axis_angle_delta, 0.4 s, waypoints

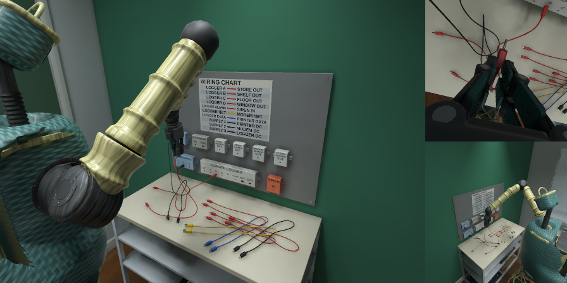R 690 37 302, 16 0 -99, 1 -100 0, 11. Camera -180 -747 766, 79 52 -34, 54 -84 -2

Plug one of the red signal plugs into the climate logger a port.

position: 5.3 -5.8 -12.3; rotation: 0.06 1.00 0.02 1.8; gripper: 0.0
